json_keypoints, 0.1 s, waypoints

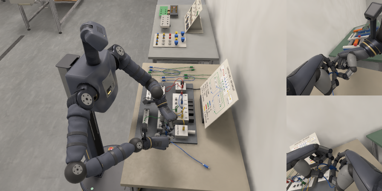R 482 -106 201, 8 89 -44, 99 -10 -2, 2, tips 19 34 107, 21 56 108, 7 45 63, -10 42 56, -22 42 51. L 482 -105 219, 8 -38 -92, -81 51 -28, 0, tips 18 -36 106, 19 -55 107, 7 -45 64, -10 -42 56, -22 -41 51. Base. Camera 649 -961 1250, -24 71 -66, 96 29 -4
{"right": {"points": [472.5, -213.6, 253.7, 471.4, -105.2, 201.3, 493.3, -107.4, 200.7], "thumb": [18.6, 33.6, 106.5], "index": [20.9, 56.4, 108.3], "middle": [6.5, 44.9, 63.1], "ring": [-10.0, 42.5, 56.2], "little": [-21.8, 41.7, 51.2]}, "left": {"points": [472.7, -59.9, 329.4, 473.9, -99.9, 215.8, 490.2, -110.1, 221.3], "thumb": [17.9, -36.2, 105.6], "index": [19.2, -55.0, 107.1], "middle": [6.6, -44.7, 63.8], "ring": [-10.2, -41.7, 56.3], "little": [-21.6, -41.3, 51.2]}, "base": [0.0, 0.0, 0.000]}

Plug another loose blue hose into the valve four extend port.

{"right": {"points": [472.7, -213.1, 255.1, 472.4, -105.0, 201.9, 492.3, -107.0, 201.5], "thumb": [19.6, 38.6, 104.5], "index": [19.9, 49.4, 104.3], "middle": [6.5, 44.9, 63.0], "ring": [-10.1, 42.7, 56.0], "little": [-21.2, 40.7, 51.8]}, "left": {"points": [472.7, -59.9, 328.9, 473.2, -99.8, 215.3, 489.5, -110.0, 220.7], "thumb": [18.7, -41.3, 103.1], "index": [19.8, -50.8, 104.5], "middle": [6.6, -45.4, 62.4], "ring": [-10.1, -43.2, 55.6], "little": [-21.1, -41.0, 51.4]}}
